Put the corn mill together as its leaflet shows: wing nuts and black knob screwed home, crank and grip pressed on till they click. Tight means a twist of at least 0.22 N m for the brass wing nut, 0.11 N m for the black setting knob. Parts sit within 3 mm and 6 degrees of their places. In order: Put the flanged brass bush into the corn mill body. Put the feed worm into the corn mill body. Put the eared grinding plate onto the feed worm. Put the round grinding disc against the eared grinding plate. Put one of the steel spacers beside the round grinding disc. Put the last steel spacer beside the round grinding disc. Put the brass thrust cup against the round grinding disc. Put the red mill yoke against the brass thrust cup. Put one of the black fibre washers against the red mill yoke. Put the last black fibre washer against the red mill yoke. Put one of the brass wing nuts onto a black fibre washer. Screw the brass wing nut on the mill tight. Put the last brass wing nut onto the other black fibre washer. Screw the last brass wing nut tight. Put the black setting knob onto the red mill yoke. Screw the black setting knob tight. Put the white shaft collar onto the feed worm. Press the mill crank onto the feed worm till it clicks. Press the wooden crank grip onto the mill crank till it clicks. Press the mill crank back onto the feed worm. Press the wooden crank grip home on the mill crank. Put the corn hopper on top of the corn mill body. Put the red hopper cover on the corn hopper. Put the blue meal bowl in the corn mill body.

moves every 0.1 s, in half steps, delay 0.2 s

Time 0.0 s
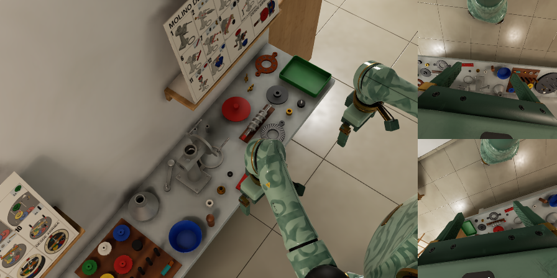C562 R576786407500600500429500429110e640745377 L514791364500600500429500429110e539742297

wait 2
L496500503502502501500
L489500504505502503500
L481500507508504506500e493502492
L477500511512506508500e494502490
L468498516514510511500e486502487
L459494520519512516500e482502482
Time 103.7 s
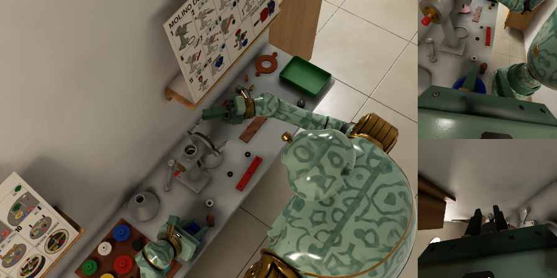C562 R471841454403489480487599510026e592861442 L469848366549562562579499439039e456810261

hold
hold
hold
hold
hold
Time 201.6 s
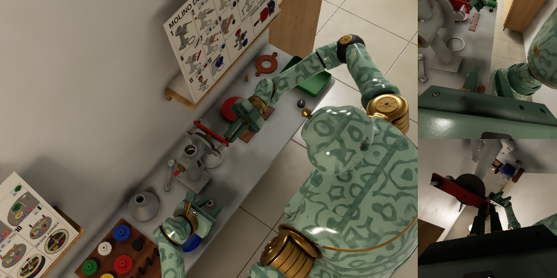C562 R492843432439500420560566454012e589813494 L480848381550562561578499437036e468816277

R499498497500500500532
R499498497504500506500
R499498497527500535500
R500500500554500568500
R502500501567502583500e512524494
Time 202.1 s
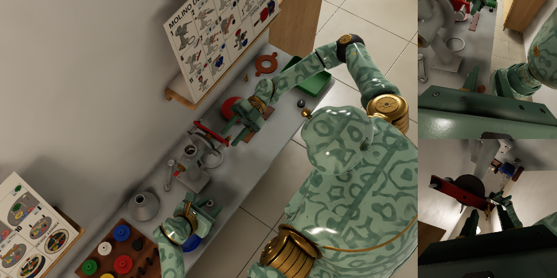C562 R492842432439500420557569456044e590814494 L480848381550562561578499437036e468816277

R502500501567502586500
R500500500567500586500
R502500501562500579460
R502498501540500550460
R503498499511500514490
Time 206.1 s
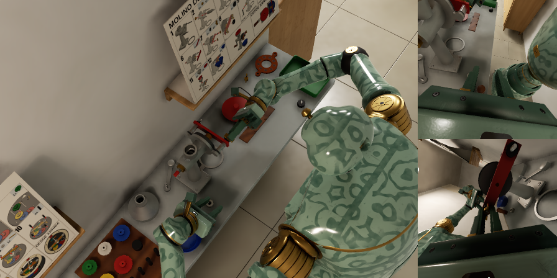C562 R492843432440500420465590527012e594824491 L480848381550562561578499437036e468816277

R496498498431498413500
R496498498431498413500
R496498498437500419500
R496498498461500448500e486476506
hold
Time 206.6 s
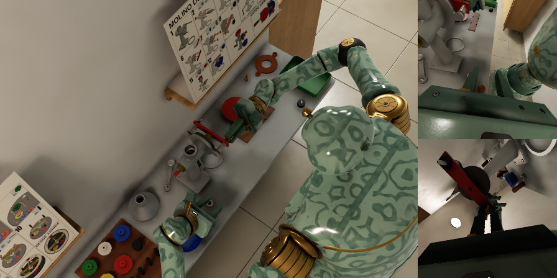C562 R492842432440499420543584467012e591816494 L481848381550562561578499437036e468816277

hold
hold
R496500498500500500532
R496500498505500504500
R498500499527500535500
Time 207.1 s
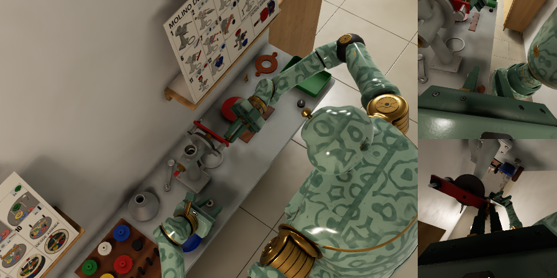C562 R492842432439500421561565454016e589813494 L480848381550562561578499437036e468816277

R503500499553500570500
R503500499567500586500
R500500500569502587500
R500500500567502586500e513526491
R502500501567500586500
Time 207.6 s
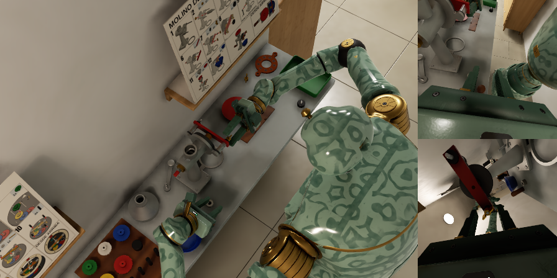C562 R492842432440500420518598487044e591818493 L480848381550562561578499437036e468816277

R503500499569500587500
R503500499568500588500
R500500500567500588500
R500500500567500586500e508526488
R501500498567502586500
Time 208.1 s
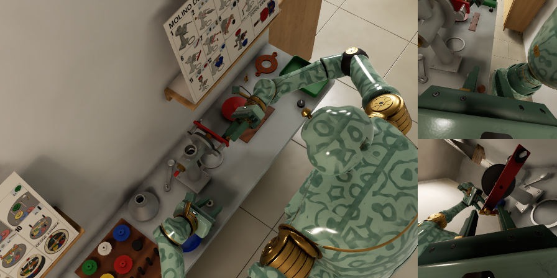C562 R492842432440500420442569544044e594825490 L480848381550562561578499437036e468816277

R503498499568500588500
R502498501568500588500e507524486
R500500500565500582460
R500500500540500550460
R500500500511500514460
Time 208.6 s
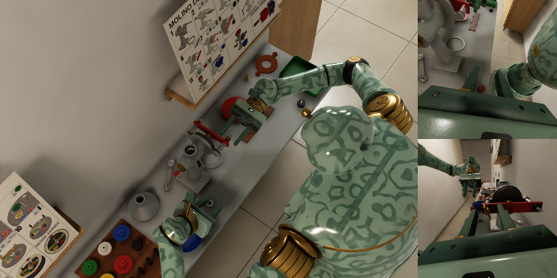C562 R492842432440500420426464556044e597834486 L480848381550562561578499437036e468816277

R500498500475500468485
R501498498446500432500
R501498498432500416500
R501498498430500411500e491470518
R501498498432500412500
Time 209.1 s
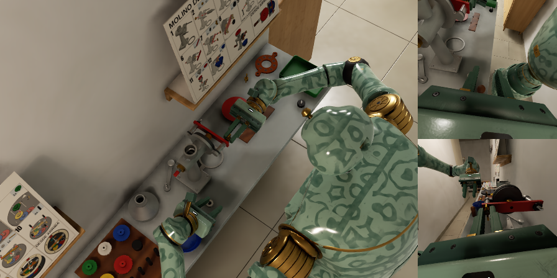C562 R492843432439500420421506560013e596832487 L480848382550562561578499437036e468816277

R500498500431498413500
R498498499431498413500
R498498499433500414500e487466514
R498498499433500412500
R498498499433500414500
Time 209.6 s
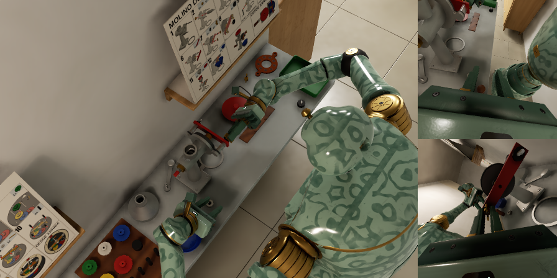C562 R492843432440500420464589527013e594824491 L481848381550562561578499437036e468816277

R498498499433500414500
R498498499431500413500
R499498497433498414500e482464509
R499498497437498419531
R499498497459498447500
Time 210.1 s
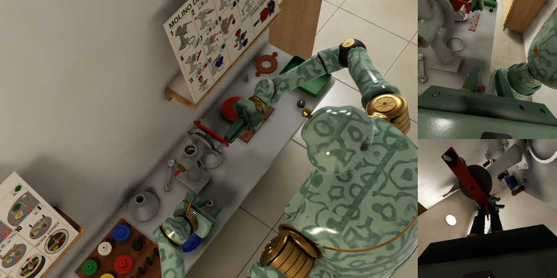C562 R492843432439500421543584467013e590816494 L480848381550562561578499437036e468816277

R499498497489500486500
R501500498526500533500
R502500501556500569500
R502500501566500585500
R500500500569500587500
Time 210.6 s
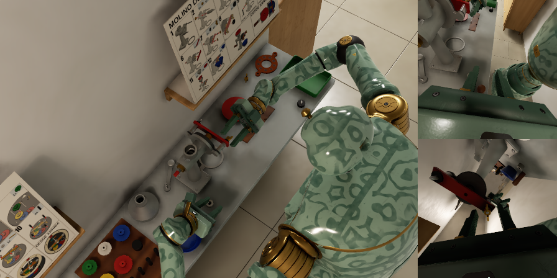C562 R492842431439500420547580464044e590814494 L480848381550562561578499437036e468816277

R500500500569502587500e511526492
R502498501567502588500
R503500499568500588500
R501500498569500587500
R500500500569500587500
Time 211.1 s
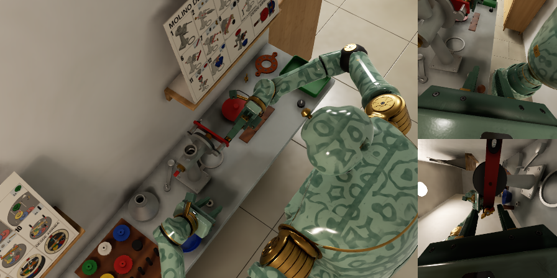C562 R492842432439500420469592523044e593822492 L480848381550562561578499437036e468816277

R500500500567500586500e508526488
R502500501567500588500
R503500499567500588500
R501500498567500586500
R501498498565500582460e503520488
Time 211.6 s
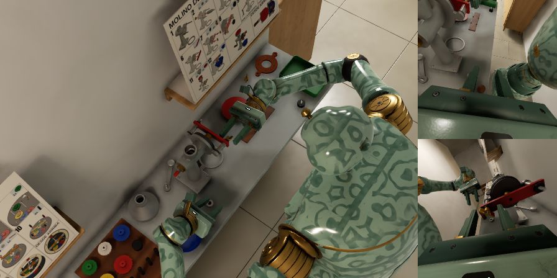C562 R492843432440500420421514560044e596830488 L480848381550562561578499437036e468816277

R500498500539500552460
R500500500509500513471
R500500500475500468500
R500500500447500430500
R501498498434500415500
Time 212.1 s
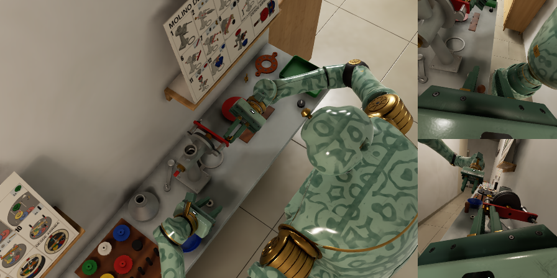C562 R492842432440500420427460555012e597835485 L480848381550562561578499437036e468816277

R501498498432500412500
R500498500431500413500e492468516
R500498500431500413500
R500498500433498414500
R498498499433498414500
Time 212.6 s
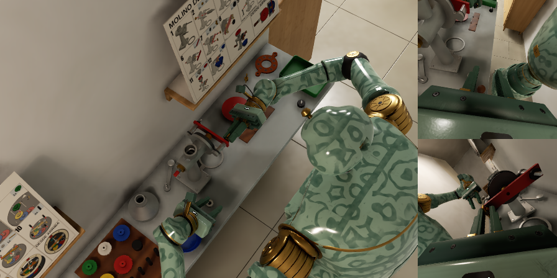C562 R492843432439500421439564547012e595827490 L480848381550562561578499437036e468816277

R498498499431500413500
R498498499433500414500e487466514
R498498499432498412500
R499498497433498414500
R499498497433500414500
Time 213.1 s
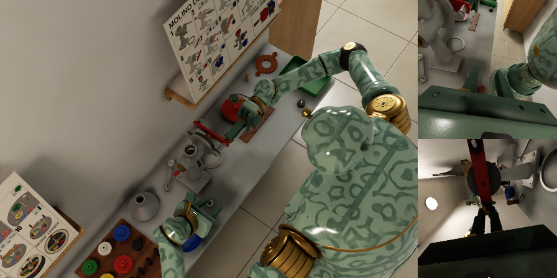C562 R492843432440500420513599490012e592819493 L480848381550562561578499437036e468816277

R499498497437500419500
R499498497460498450500
hold
R499498497499500497500
hold
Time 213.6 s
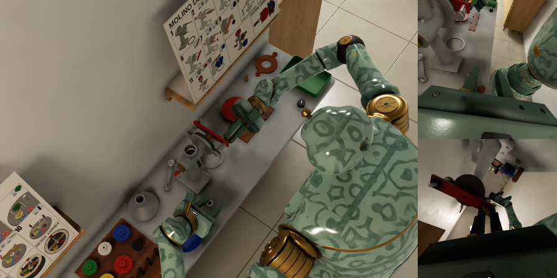C562 R492843432439500421560565454012e589814494 L480848381550562561578499437036e468816277

hold
R499498497500500500532
R499498497504500506500
R499498497527500535500e501508498
R500500500554500568500
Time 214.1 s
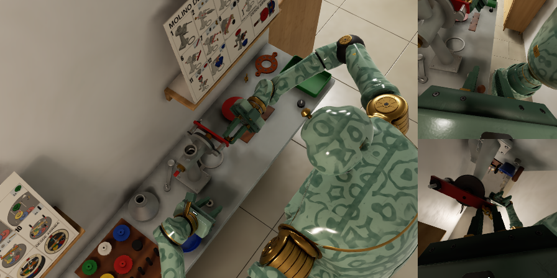C562 R492842432439500421560565454035e589814494 L480848381550562561578499437036e468816277

R502500501567500586500
R502500501570502589500
R502500501569502587500
R502500501569502587500e511526490
R500500500567500586500
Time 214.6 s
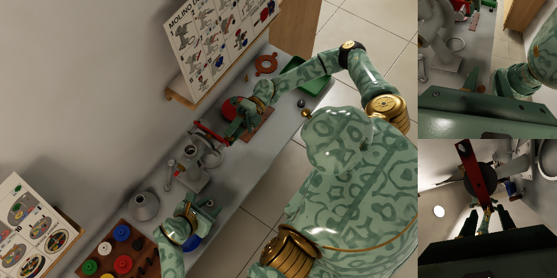C562 R492842431440500420493600506044e593821492 L480848381550562561578499437036e468816277

R501500498567500586500
R503500499567500586500
R502498501567500588500
R500500500567500588500e506526487
R500500500567500586500
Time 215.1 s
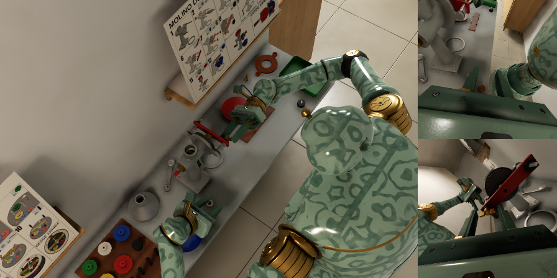C562 R492842432440500420428543554044e595829489 L480848381550562561578499437036e468816277

R501498498569500587500
R501500498565500582460
R500500500539500552460
R502500501511500514470
R500498500474500467500
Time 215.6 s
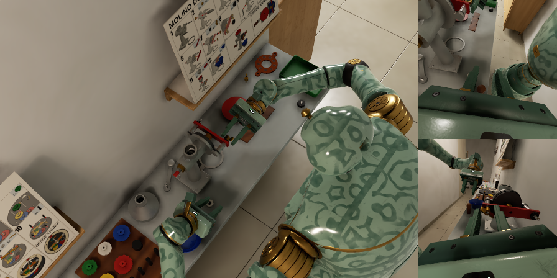C562 R492842431440500420428456554012e596835485 L480848381550562561578499437036e468816277

R501498498444500431500e496476513
R501498498434500415500
R500498500432500412500
R500498500431500413500
R500498500433500414500
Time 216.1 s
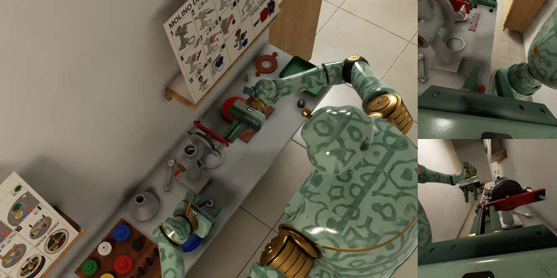C562 R492843431440500420423528558012e596830488 L480848381550562561578499437036e468816277

R500498500431500413500e490466517
R500498500431498413500
R498498499432498412500
R498498499433498412500
R498498499433500414500
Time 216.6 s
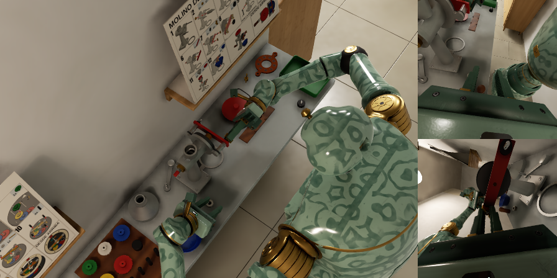C562 R492843431440500420480597515012e593822492 L480848381550562561578499437036e468816277

R498498499433500414500
R498498499431498413500e482464509
R498498499437498419532
R498498499459500447500
R499500497489500486500
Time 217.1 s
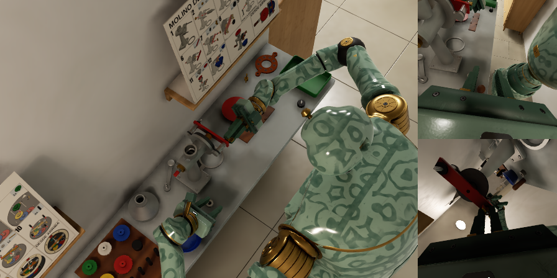C562 R492843432439499420549578462014e590816494 L480848381550562561578499437036e468816277

R502500496526500533500
R503500499556500569500
R502500501567500583500
R502500501568500588500
R500500500568500588500e511528490
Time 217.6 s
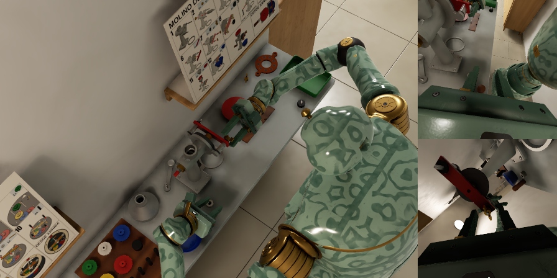C562 R492842431439500420534591474044e590816494 L480848381550562561578499437036e468816277

R500500500569502587500
R501498498569502587500
R503500499567500586500
R502500501567500586500
R502500501567500586500e508526488
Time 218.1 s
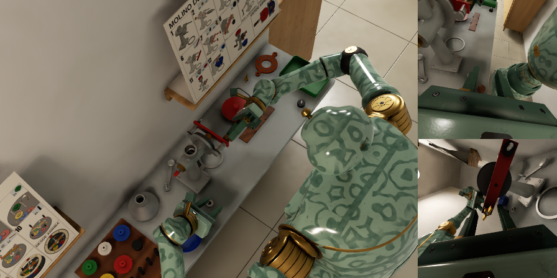C562 R492842431439500420448576540044e594826490 L480848381550562561578499437036e468816277

R501498498567500588500
R500500500567500588500
R500500500567500586500
R501500498564500580460e503518488
R503498499542500551460
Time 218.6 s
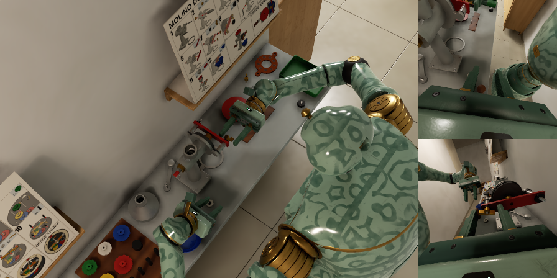C562 R492843431440500420422483560044e596834486 L480848381550562561578499437036e468816277

R502498501513500515464
R500500500474500467500
R500498500444500431500
R500498500433500414500
R500498500431500413500
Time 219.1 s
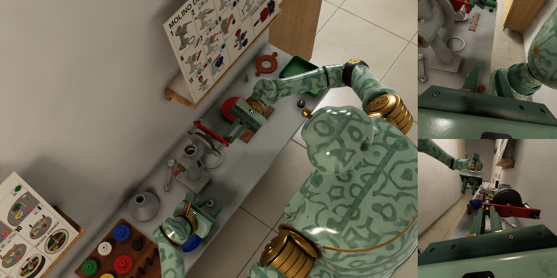C562 R492842431440500420421486560012e596833486 L480848381550562561578499437036e468816277

R500498500433500414500e492468516
R500498500433500414500
R500498500433500414500
R500498500433498414500
R498498499431498413500
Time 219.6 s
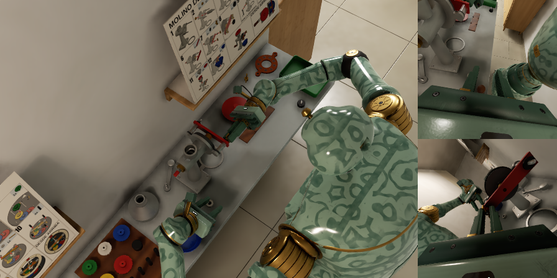C562 R492843431439500421450578538012e594826490 L480848381550562561578499437036e468816277

R498498499432498412500e484464515
R498498499433500412500
R498498499433500414500
R498498499431500413500
R498498499436498420500
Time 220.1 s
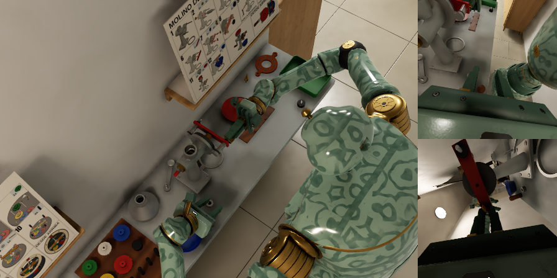C562 R492843431439500421528593478012e591818493 L480848381550562561578499437036e468816277

R498498499460498450500e487476505
hold
R499498497499500497500
hold
hold
